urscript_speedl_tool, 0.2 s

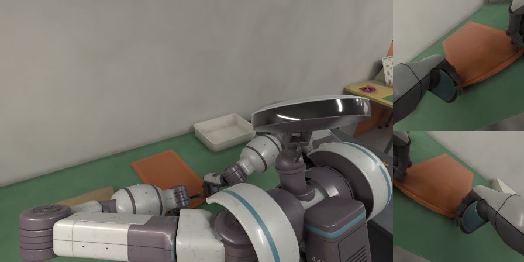R 94 943 916, -3 100 4, -54 -5 84, 2, tips 23 52 148, 30 74 152, 6 75 152. L -93 942 798, -1 100 1, 53 2 -85, 3, tips 23 -51 149, 30 -74 152, 6 -75 151. Base. Camera 962, 1 53 85, 100 -3 0

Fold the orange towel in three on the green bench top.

speedl(in_tool([0.000, 0.012, -0.001, 0.00, 0.00, 0.00]), a=5) # right
rq_move(255) # right
set_thumb([-0.001, 0.007, -0.002]) # right
set_index([-0.002, -0.009, -0.003]) # right
set_middle([0.000, -0.010, -0.001]) # right
speedl(in_tool([-0.002, -0.011, 0.002, 0.00, 0.00, 0.00]), a=5) # left
rq_move(255) # left
set_thumb([0.000, 0.000, 0.000]) # left
set_index([0.001, 0.007, -0.002]) # left
set_middle([0.000, 0.005, -0.001]) # left
set_base([0.000, 0.000, 0.00])
